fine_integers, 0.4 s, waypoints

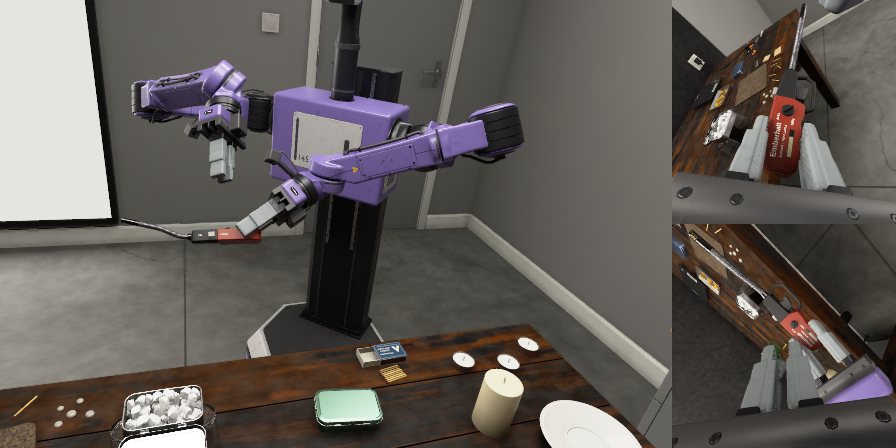R 531 -22 245, 62 44 -65, -76 11 -64, 13. L 569 56 162, 85 -36 -38, -53 -49 -69, 33. Camera 1187 487 553, -83 -34 -43, -42 90 10
53119,-2198,24487,-16649,15679,-2038,1259,56854,5596,16232,-19678,14244,-15795,3346

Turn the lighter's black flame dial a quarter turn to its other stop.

57973,2547,17401,-15970,17574,-541,1259,56801,5539,16220,-19573,14211,-15811,91
